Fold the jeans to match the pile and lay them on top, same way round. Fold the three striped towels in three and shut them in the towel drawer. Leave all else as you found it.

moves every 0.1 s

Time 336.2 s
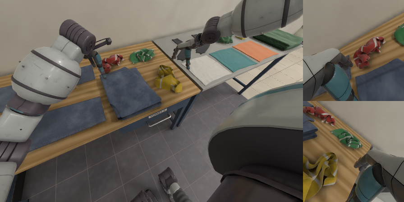C554 R551605410500600500442500581119t521486652i530630654m506630655e638488325 L422596378500600500558500419119t522514652i530370654m506370654e385582261 E465555

hold
E509499
E532497
E565494
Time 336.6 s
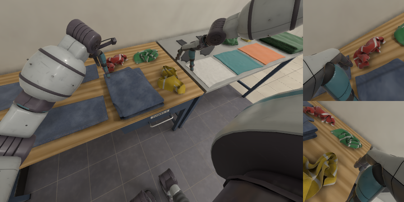C553 R557605408500600500445500583119t521486652i530630654m506630655e641488320 L427596381500600500555500417119t522514652i530370654m506370654e386582265 E467555

E598491
E625489
E641488
E643487
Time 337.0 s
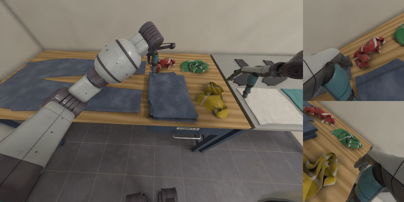C551 R629606363500600500488500599119t521486652i530630654m506630655e664489246 L501596397500600500512500401119t522514652i530370654m506370654e412583313 E493553

E631488
E607490
E572494
hold
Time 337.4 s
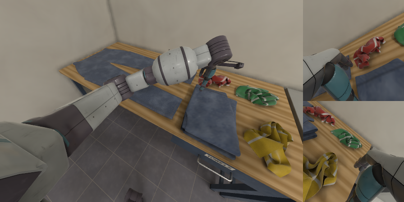C548 R675606286500600500537500593119t521486652i530630654m506630655e650490166 L578597377500600500463500407119t522514652i530370654m506370654e460583344 E522550

hold
hold
hold
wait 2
L499499501
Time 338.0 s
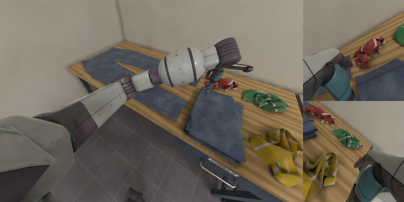C548 R677606276500600500542500591119t521486652i530630654m506630655e646490158 L586597372500600500458500409119t522514652i530370654m506370654e466583347 E525550

R499496500501497500500 L493496503
R497492500502494500500 L485492506
R496487500503490499500 L475486511
R495484500504487499500 L468483514
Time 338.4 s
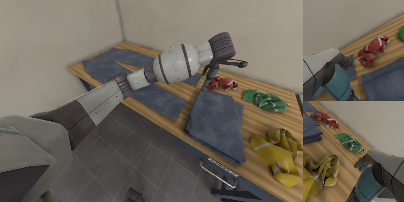C548 R676603276500600502534498594119t521486652i530630654m506630655e644486158 L580594375500600500458500409119t522514652i530370654m506370654e461583348 E525550

R495483500505486499500 L465482515e471491507
R494485500505486499500 L465483515e470491507
R493488500505486499500 L466484515e471492506
R492490501504486499500 L466487516e471494504
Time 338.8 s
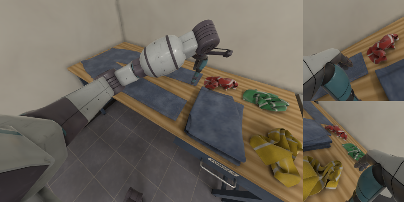C548 R673596276501599511512489599119t521486652i530630654m506630655e644497146 L564586382501600501458501409119t522514652i530370654m506370654e448579350 E525550

R493492503504486500500 L465489518e471494502
R493495502504486501500 L465491518e470495501
R493498502505486501500 L465493517e470495500
R492498502505486502500 L465494516e470495499
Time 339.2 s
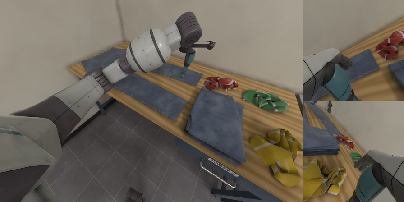C548 R670594277498599517494483598119t521486652i530630654m506630655e645509140 L551582388501600500458500409119t522514652i530370654m506370654e435578351 E525550

R492498502504486502500 L465494516
R492499502504485502500 L464494516
R491499502504485503500 L464494517
R491499503504486503500 L464494517
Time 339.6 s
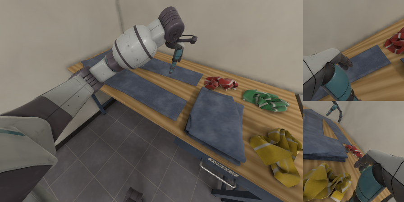C548 R666593279490597523471475592119t521486652i530630654m506630655e646517140 L534580396501600500458501409119t522514652i530370654m506370654e422576349 E525550

R491499503504486502500 L465495517
R490499503505486502500 L465495517e470492495
R490499503505486503500 L464496517
R489500504504486503500 L463495517
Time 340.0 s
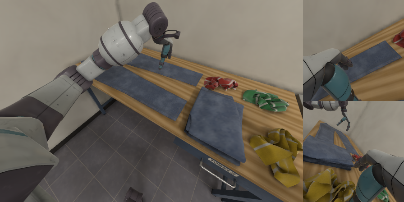C548 R661593280482594527454467582119t521486652i530630654m506630655e648523143 L518578403500600500458500409119t522514652i530370654m506370654e410574347 E525550

R489500504504486502500 L464497517
R489500504504486502500 L464498517
R489501504504486502500 L464498518
R488500505504487502500 L465498517
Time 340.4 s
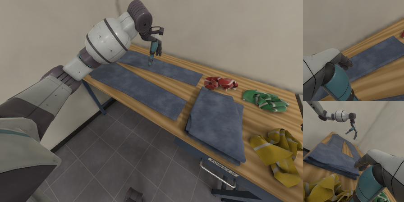C548 R656593282474592529439461569119t521486652i530630654m506630655e651529148 L503577410500600500458500409119t522514652i530370654m506370654e398572343 E525550

R490500504503489502500 L471499514e478492493
R493500503502492502500 L479500509
R496501501501496501500 L489500505
hold
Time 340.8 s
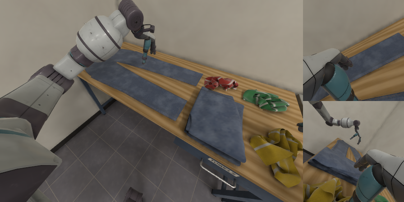C548 R653592283469591529434458562119t521486652i530630654m506630655e653533151 L495576414500600500458500409119t522514652i530370654m506370654e391569341 E525550

L500500500
hold
hold
B500502499
B500504498
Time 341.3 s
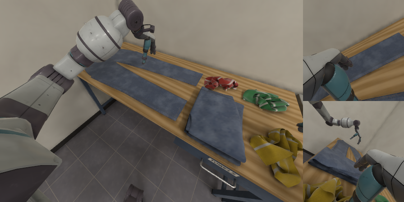C548 R653593283469591529434458562119t521486652i530630654m506630655e653533152 L495576414500600500458500409119t522514652i530370654m506370654e391569341 E525550

B500508496
B500511495
R499499501 B501515493
B501518492
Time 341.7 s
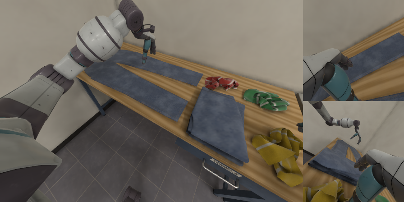C548 R653592283469591529434458562119t521486652i530630654m506630655e653533152 L495576414500600500458500409119t522514652i530370654m506370654e391569340 E525550

B501521490
B500523489
B501525488
B501528487
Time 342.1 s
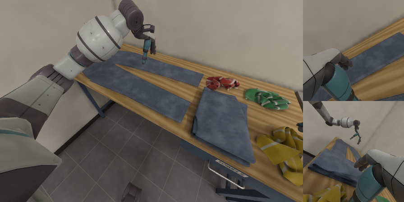C548 R653592283469591529434458562119t521486652i530630654m506630655e654533152 L495576414500600500458500409119t522514652i530370654m506370654e392569340 E525550

B501531486
B501533484
B501534484
B501536483
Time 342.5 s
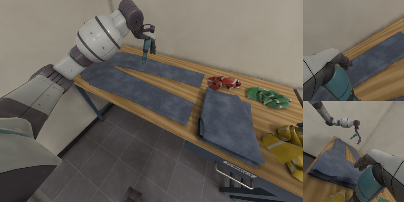C548 R653592283469591529434458562119t521486652i530630654m506630655e655533152 L495576414500600500458500409119t522514652i530370654m506370654e392569339 E525550

B502538482
B502539481
B502539481
B501540482
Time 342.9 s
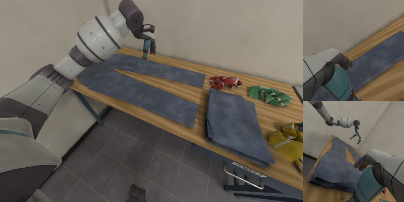C548 R653592283469591529434458562119t521486652i530630654m506630655e655533152 L495576414500600500458500409119t522514652i530370654m506370654e392569339 E525550

B501540481
B501540481
B502540481
B502540482
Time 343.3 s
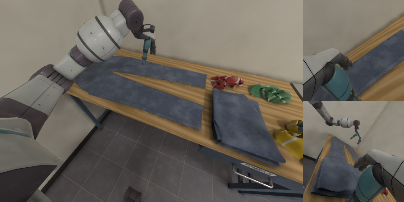C548 R653592283469591529434458562119t521486652i530630654m506630655e653533152 L495576414500600500458500409119t522514652i530370654m506370654e391569341 E525550

B502539482
B501538482
B501536482
B501535483
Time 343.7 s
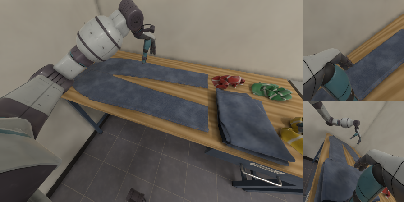C548 R653592283469591529434458562119t521486652i530630654m506630655e655533152 L495576414500600500458500409119t522514652i530370654m506370654e392569339 E525550

B501533485
B501531486
B501529486
B501526487
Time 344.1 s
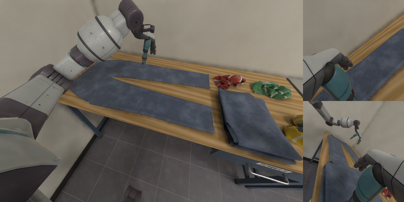C548 R653592283469591529434458562119t521486652i530630654m506630655e653533151 L495576414500600500458500409119t522514652i530370654m506370654e391569341 E525550

B501523489
B501521491
B501518492
B501515493
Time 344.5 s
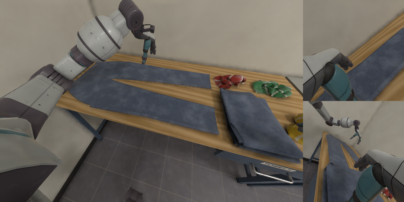C548 R653592283469591529434458562119t521486652i530630654m506630655e654533151 L495576414500600500458500409119t522514652i530370654m506370654e392569340 E525550

B500512494
B500508496
B500505497
hold
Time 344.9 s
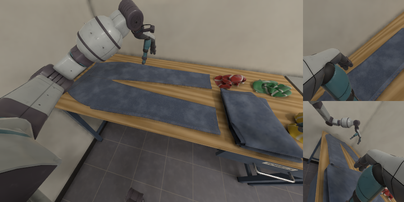C548 R653592283469591529434458562119t521486652i530630654m506630655e653533152 L495576414500600500458500409119t522514652i530370654m506370654e391569341 E525550

hold
hold
hold
hold
R495498508499502500500t500502501i500498501m500498500 L494500504t500498501i500502501m500502500
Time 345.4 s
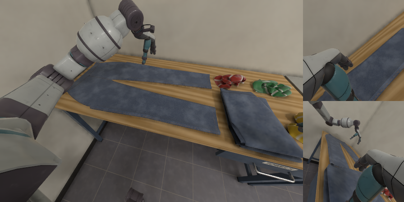C548 R653592283469591529434458562119t521486652i530630654m506630655e653533152 L495576414500600500458500409119t522514652i530370654m506370654e391569341 E525550

R489496517499504499500t500505501i500495501m500494500 L488500508500499500500t500495501i500505501m500506500
R482494527498506498500t500508501i500492501m500491500 L481501513500498500500t500492501i500508501m500509500
R479493534497508498500t500510501i500491500m500490500 L476501516500498500500t500490501i500509500m500510500
R477493538497509499500t500511500i500490500m500490500 L473501518500497500500t499490500i500510500m500511500
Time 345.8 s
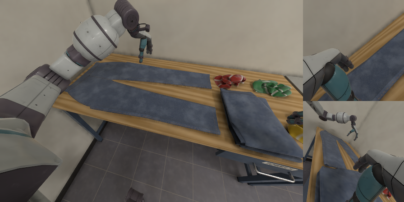C548 R647590293473592528438461569106t522495653i530621655m506621654e654537155 L488576418500600500460500408106t522505653i530379655m506379654e388568339 E525550

R477493538497509499500t500511500i500490500m500489500 L474502518500497500500t499489500i500510500m500511500
R478494538498509498500t500511500i500490500m500489500 L475503517500498500500t500489500i500510500m500511500
R479495539498509498500t500510500i500489500m500489500 L474502518500498500500t500489500i500511500m500511500
R479495539498509498500t500511500i500489500m500489500 L474502518500497500500t500489500i500511500m500511500
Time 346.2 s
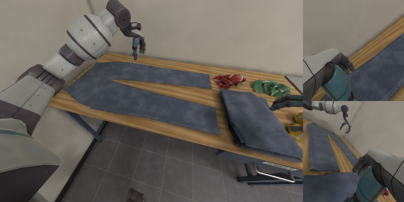C548 R638588309479594527447466578079t522508653i530607655m506608654e656544165 L477577426500600500463500407079t521492653i530393655m506393654e383567337 E525550

R480496539497509498500t500510500i500489500m500489500 L474503518t500490500i500511500m500511500e489494495
R481497539497509498500t500510500i500489500m500489500e505513533 L474505517501498500500t500490500i500511500m500511500
R481497539498509498500t500509500i500495500m500494500e504511535 L474504517501497500500t500491500i500506500m500506500
R482497539498509498500t500508500i500495500m500495500e504508536 L474504517500497500500t500492500i500505500m500505500
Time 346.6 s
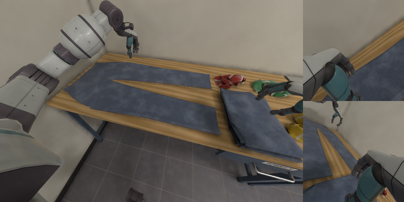C548 R630587326484596524457471585054t522520653i530595655m506595654e658551179 L466579433500600500467500406054t521479653i530405655m506406654e379565335 E525550

R483499539497509498500t500502500i500496500m500496500e503509538 L474505518500497500500t500498500i500504500m500504500
R485499539497509497500t500502500 L475506518t500498500
R486499539497509497500t500504499i500496499 L475504518501498500500t500496499i500504499
R486500539497509498500t500501500i500499500 L475505517501497500500t500499500i500501500
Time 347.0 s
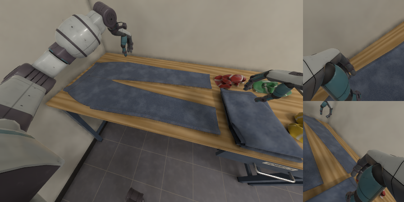C548 R623586342490597521467477592046t522525653i530590655m506591654e659554197 L455580441500600500470500405045t521475653i530410655m506409654e377564333 E525550

R487500539498509498500 L474505517500497500500
R489500539498509497500t500499500i500501500 L474505518500497500500t500501500i500499500
R490500540497509497500 L474505518
R491501540497509498500 L475506518501498501500
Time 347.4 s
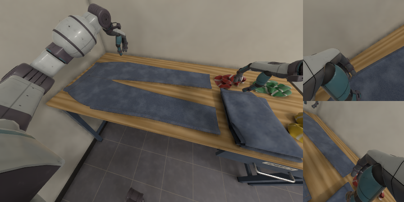C548 R619586356495598519477481595045t522525653i530590655m506591654e657557216 L445582447501600499474500404045t521475653i530410654m506409654e376564333 E525550

R492501540497508499500 L475507518501497501500
R492504539497508499500e488500544 L475508518500497500500
R493505540497508499500e487499542 L475509518500497500500
R493507540498507499500e485500542 L475510517501497500500
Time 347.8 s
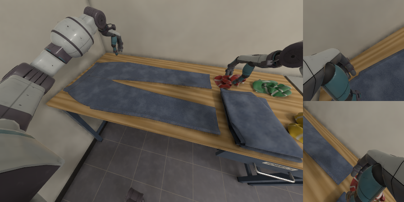C548 R615587375497599514490486599045t522525653i530590654m506591654e651558234 L433586456500600499478499403045t521475653i530410654m506409654e377564334 E525550

R493509540498507499500 L475511517501497500500
R494511540498507499500 L475512518501497500500
R494512540497508499500 L475513518501497500500
R495514540497508499500 L476515518501497501500e503498503
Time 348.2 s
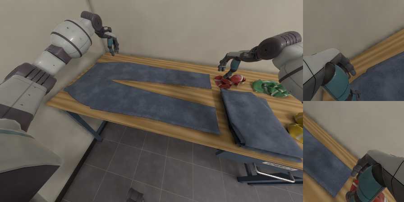C548 R612591392499600509500491600045t522525653i530590654m506591654e643559252 L422591463501600500482500402045t521475653i530410654m506409654e378564334 E525550

R495515541498507500500 L475515517500497501500
R496517540498507500500 L475515517500497500500
R497518540498508499500e473498538 L476516518501497500500
R497518541497508499500e469496539 L476518518501497500500
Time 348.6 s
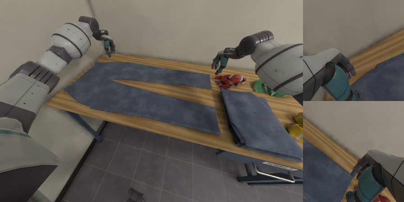C548 R610596407499600506510494599045t522525653i530590654m506591654e632559269 L413597470501600499485499401045t521475653i530410654m506409654e381564337 E525550

R498518541497507499500e466495540 L475518518501497501500
R499520541498507499500 L475518518501497501500
R500520540498507499500 L476518517501497501500
R500517532499506499500 L482515514500497500500
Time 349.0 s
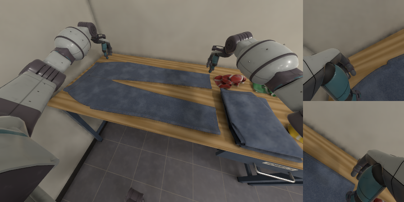C548 R609605426499600501521500598045t522525653i530590654m506591654e616557286 L401606478500600500490500400045t521475653i530410654m506409654e387564340 E525550

R500513523499505498500 L486510510
R502507511 L494505505
R501502503 L498500501
L500498499501500501500
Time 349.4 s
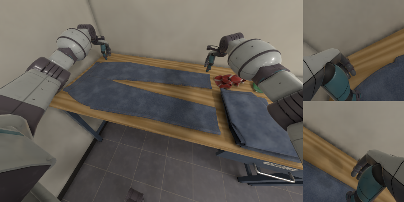C548 R609608432500600499525500597045t522525653i530590654m506591654e608556292 L398609481501600499492499400045t521475653i530410654m506409654e391563342 E525550

hold
hold
L500501501
hold
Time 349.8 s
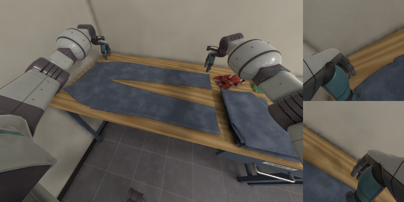C548 R609608432500600500525500597045t522525653i530590654m506591654e608556292 L398608481500600500492500400045t521475653i530410654m506409654e390563342 E525550

R500502500 L499502500
R500505501 L497504499
R499509501 L495509499
R499513501 L493513499
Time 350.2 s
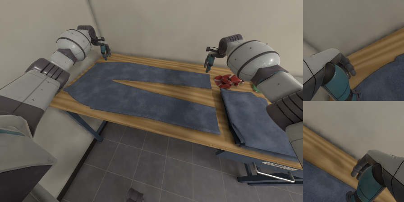C548 R609610432500600500525500597045t522525653i530590654m506591654e607557292 L397610481500600500492500400045t521475653i530410654m506409654e390564342 E525550

R499516501500500501500 L492516498
R499517501 L492516498
R499514501 L492514498
R499511500 L494511498
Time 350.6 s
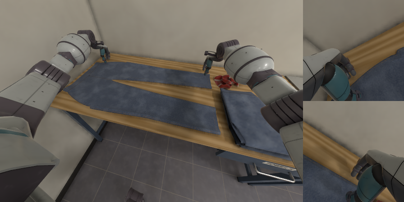C548 R609617432499600500525500597045t522525653i530590654m506591654e606560292 L393617480500600500492500400045t521475653i530410654m506409654e389566341 E525550

R499507500 L496507498
L498503499
hold
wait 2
R499501500
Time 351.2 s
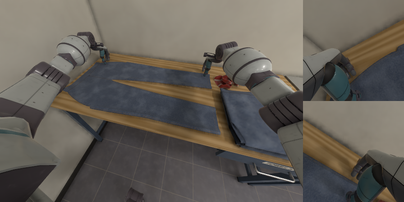C548 R609619433500600500525500597045t522525653i530590654m506591654e605561293 L392619479500600500492500400045t521475653i530410654m506409654e389567340 E525550

R499502500 L500502500
R500503500 L500503500
R500504500 L500504500
R500504500 L500503501
